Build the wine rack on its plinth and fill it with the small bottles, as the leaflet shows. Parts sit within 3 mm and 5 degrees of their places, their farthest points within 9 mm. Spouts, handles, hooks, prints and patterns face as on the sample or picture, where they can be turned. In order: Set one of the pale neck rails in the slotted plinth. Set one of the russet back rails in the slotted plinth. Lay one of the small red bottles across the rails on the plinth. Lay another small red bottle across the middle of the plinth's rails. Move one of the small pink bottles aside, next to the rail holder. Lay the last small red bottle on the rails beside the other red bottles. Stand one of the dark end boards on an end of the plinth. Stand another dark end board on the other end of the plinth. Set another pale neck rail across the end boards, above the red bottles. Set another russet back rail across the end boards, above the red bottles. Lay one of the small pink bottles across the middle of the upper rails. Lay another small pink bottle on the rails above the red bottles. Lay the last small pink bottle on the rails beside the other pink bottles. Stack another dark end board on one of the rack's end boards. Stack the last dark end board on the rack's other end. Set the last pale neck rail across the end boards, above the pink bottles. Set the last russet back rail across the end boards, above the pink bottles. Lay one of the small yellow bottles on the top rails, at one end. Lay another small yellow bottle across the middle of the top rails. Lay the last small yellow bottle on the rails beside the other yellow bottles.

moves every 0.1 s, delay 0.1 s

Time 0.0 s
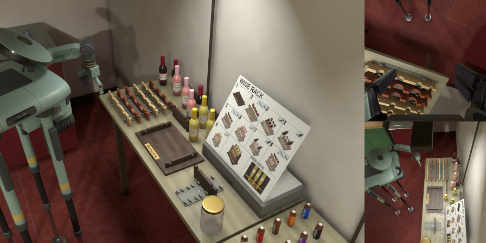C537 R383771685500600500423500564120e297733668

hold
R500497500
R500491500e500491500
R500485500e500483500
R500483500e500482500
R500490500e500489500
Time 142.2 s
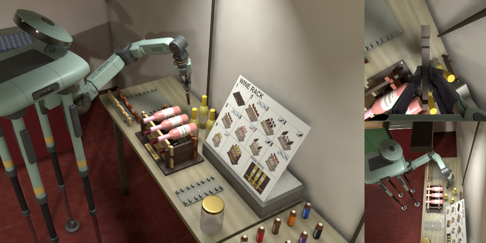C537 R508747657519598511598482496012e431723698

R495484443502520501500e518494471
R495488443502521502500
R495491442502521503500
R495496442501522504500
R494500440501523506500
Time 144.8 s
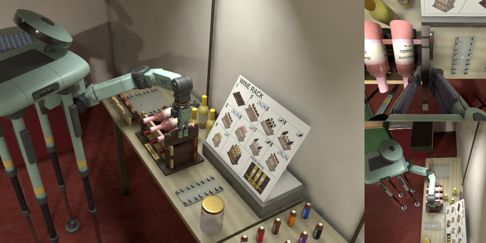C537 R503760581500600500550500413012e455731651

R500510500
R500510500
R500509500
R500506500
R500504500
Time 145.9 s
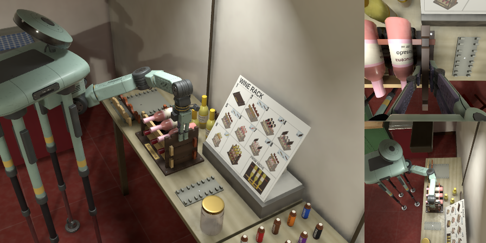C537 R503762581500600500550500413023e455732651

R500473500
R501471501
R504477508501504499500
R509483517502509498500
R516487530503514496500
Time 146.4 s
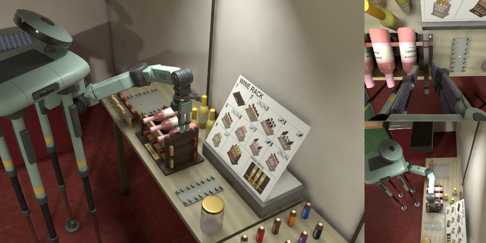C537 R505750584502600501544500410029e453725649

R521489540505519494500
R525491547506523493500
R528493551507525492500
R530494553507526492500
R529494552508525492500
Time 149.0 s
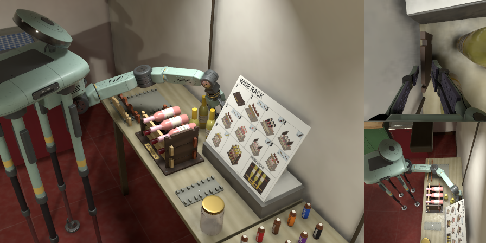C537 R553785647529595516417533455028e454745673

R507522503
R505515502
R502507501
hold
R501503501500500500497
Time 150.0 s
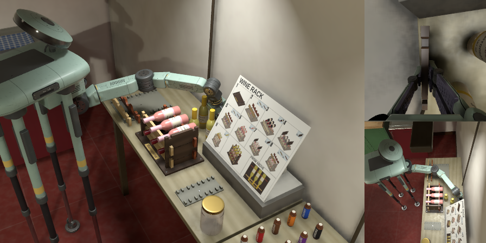C537 R556794649528595515417532455012e455748672

hold
R500498500
R500492500
R500484499
R500476499
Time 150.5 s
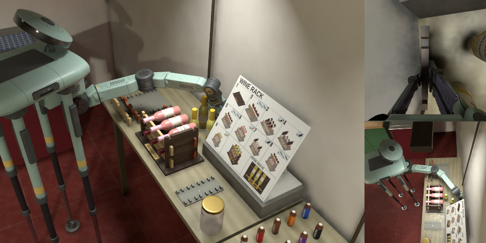C537 R556792649528595515417532455012e455747671

R500471500
R500471501
R500477500
R500487499
hold
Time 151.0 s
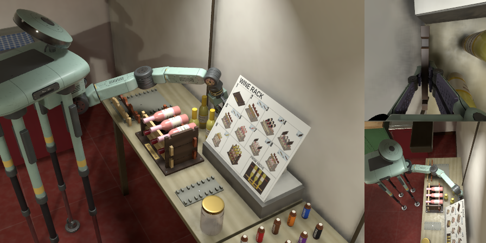C537 R556779649528595515417532455012e455741667

R500500501
hold
R500499501
R499491501500499500500
R497481502500497499500
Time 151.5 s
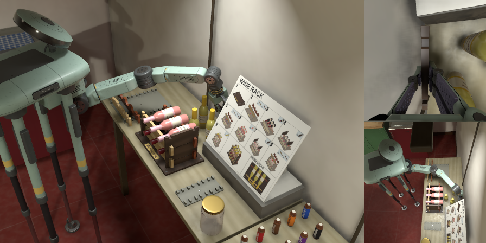C537 R556778649528595515417532455012e455740667

R492470504499493497500
R487463508497488496500
R481454512495483495500
R475450514494479494500e485479522
R470451514493476493500
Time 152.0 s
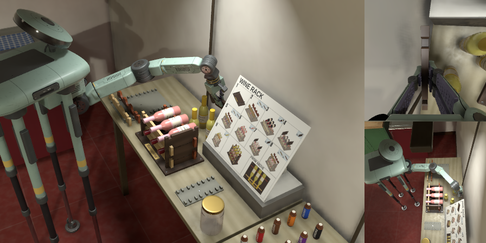C537 R549759653532593517431535437012e449730675

R466455513492475493500
R461464510492476495500
R456474506491477498500
R449487501490478500500
R444498497489479503500
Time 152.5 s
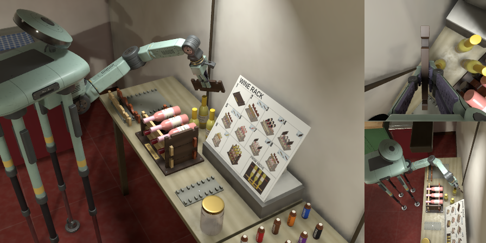C537 R528739657534592518468529410012e436722690

R441506492489478505500
R442510488488476508500
R443513484488475509500
R443514481489475510500
R444516480491476510500e492507513
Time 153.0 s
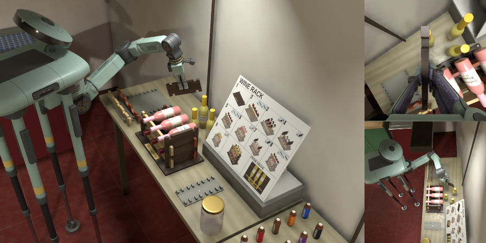C537 R498743651520598510508509401012e427723702

R447517480492476510500
R451518482493478510500
R459517485494481509500
R471516489495487507500
R482514492497492504500
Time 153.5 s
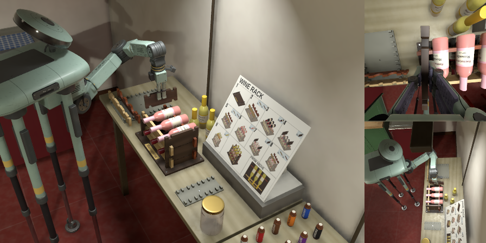C537 R473752641503600502545501411012e422725708

R491509496499496502500
R497503498
R500500499499500501500
hold
R500501500
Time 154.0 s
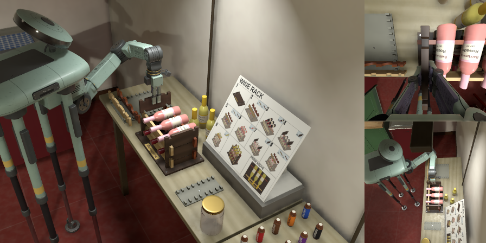C537 R470755639500600500549500413012e421726709

R500503500
R500507499
R500510499
R500511499
R500511500
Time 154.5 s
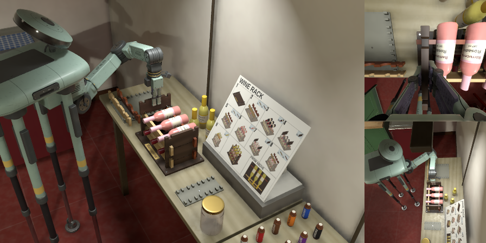C537 R470758639500600500549500413012e422727710

R500511499
R500510499
R500510499
R500510500
R500510499499500500500e502509503
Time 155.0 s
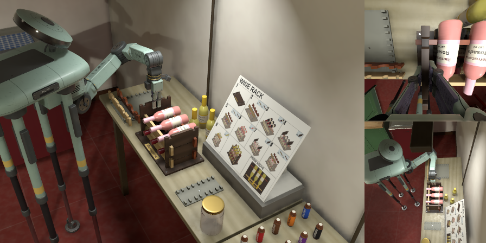C537 R470763639500600500550500413012e422729711

R500506499
R500504499
hold
hold
R500502499500500500511
R500500499
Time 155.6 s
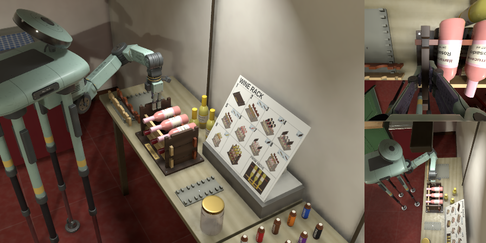C537 R470763639500600500550500413012e422730711

R500492499
R500482500
R500474500
R500472501500500500512
R497476505500503500500
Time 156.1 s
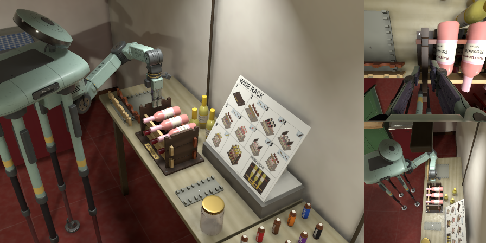C537 R470756639500600499550500413024e421725709

R493483512500506499500
R487490522499511498500e478499516
R482495531499516497500e467502524
R476499540498521497500e455505530
R472503545498524497500e447510532
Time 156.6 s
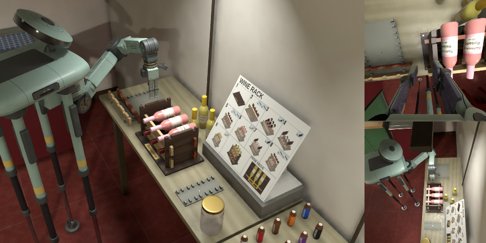C537 R463749650503600498531497405035e407725718

R471507546499525497500e441510529
R469513546499526496500e435510524
R468520541500525497500e431510519
R466527539500525497500e430514514
R467530537500524497500e431518509
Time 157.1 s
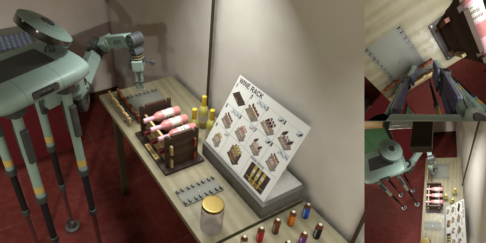C537 R446756673508599493485494401035e372732729

R468530535499523497500e432517502
R471528531500519497500e440514496
R476524527500515498500e451511493
R482520521500512499500e466513495
R487514515501508500500
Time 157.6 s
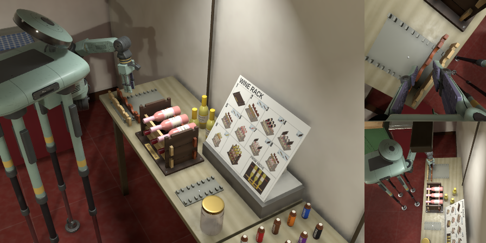C537 R430771690511599489452495412035e343741727

R493507508501504500500
hold
hold
hold
B499498500
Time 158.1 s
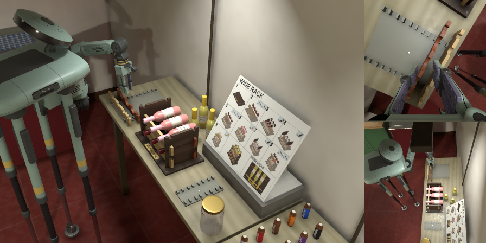C537 R428773692510599489447496415035e341743727

B495492500
B489484500
B482476500
R500500499 B478469500
R500500499 B475465500
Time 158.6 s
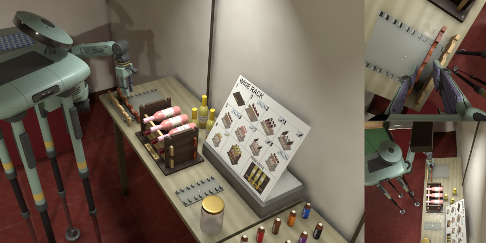C537 R430773683510599489447496415035e344743716

B474463500
B474463500
B475464500
B476466500
B481473500
